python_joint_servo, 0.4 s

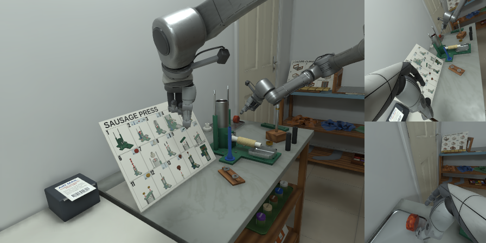R joints 49 59 -75 104 20 -83 171, 708 -364 826, 62 13 -77, 8 -99 -11, 42, tips 12 11 134, 16 90 135, 6 47 80, -11 43 72. L joints 76 115 -82 124 122 -43 -30, 471 466 1023, 0 0 -100, -71 70 0, 20, tips 16 -25 122, 17 -76 123, 7 -47 80, -11 -43 71. Torso joints 692. Base. Camera 112 898 1202, 62 -72 -30, -77 -63 -7
right.servo_j([0.859, 1.030, -1.313, 1.815, 0.355, -1.448, 2.980])
right.gripper.move(0.042)
right.move_thumb(0.012, 0.011, 0.134)
right.move_index(0.016, 0.090, 0.135)
right.move_middle(0.006, 0.047, 0.080)
right.move_ring(-0.011, 0.043, 0.072)
left.servo_j([1.323, 2.004, -1.429, 2.167, 2.129, -0.744, -0.531])
left.gripper.move(0.020)
left.move_thumb(0.016, -0.025, 0.122)
left.move_index(0.017, -0.076, 0.123)
left.move_middle(0.007, -0.047, 0.080)
left.move_ring(-0.011, -0.043, 0.071)
torso.move(0.692)
base.move(0.000, 0.000, 0.000)

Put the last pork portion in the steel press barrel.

right.servo_j([0.794, 0.975, -1.227, 1.762, 0.304, -1.453, 2.928])
right.move_thumb(0.012, 0.010, 0.134)
right.move_index(0.016, 0.090, 0.136)
right.move_middle(0.007, 0.047, 0.080)
right.move_ring(-0.012, 0.043, 0.071)
left.servo_j([1.322, 2.004, -1.430, 2.167, 2.129, -0.743, -0.531])
left.gripper.move(0.019)
